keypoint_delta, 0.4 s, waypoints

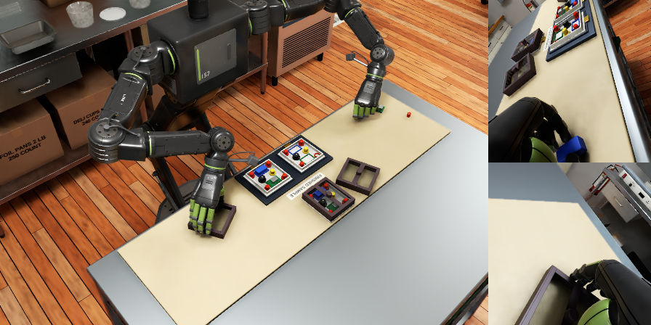R -87 1084 847, 0 100 0, -34 0 -94, 96, tips 14 -13 122, 22 106 124, 5 106 125, -13 105 121, -28 100 105. L 403 1106 1305, 0 100 0, 45 0 89, 6, tips 18 -31 106, 19 -60 107, 7 -44 71, -10 -40 63, -21 -40 57. Base. Camera 1122, 0 72 70, 100 0 0

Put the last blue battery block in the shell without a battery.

R500500500498500493503500507t500509502i500497501m500498500r500497501l500500500 L498494499497499495503499506t500498499i500505498m500500495r500500497l500499497 B500500500
